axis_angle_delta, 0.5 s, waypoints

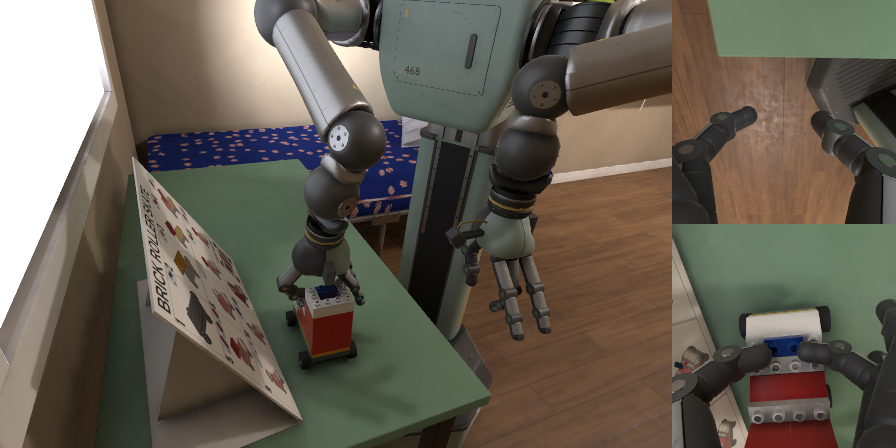R 511 9 68, -12 -21 -97, -82 57 -2, 19, tips 0 -19 129, 23 78 145, 0 18 131, -23 80 145. L 379 252 131, 0 0 -100, -56 -83 0, 44, tips 0 32 145, 23 -103 129, 0 -30 147, -23 -103 129. Base. Camera 927 355 530, -70 -51 -50, -62 79 5

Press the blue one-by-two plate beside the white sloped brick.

right position: 0.0 0.0 0.1; rotation: -0.28 0.46 -0.85 0.1; gripper: 0.4; thumb: 0.0 1.3 -0.8; index: 0.0 0.0 0.0; middle: 0.0 -1.9 -1.1; ring: 0.0 0.0 0.0
left position: 0.0 0.0 0.0; rotation: 0.69 0.72 0.06 0.1; gripper: 4.4; thumb: 0.0 0.0 0.0; index: 0.0 0.0 0.0; middle: 0.0 -0.1 -0.1; ring: 0.0 0.1 0.1
base: 0.0 0.0 0.0
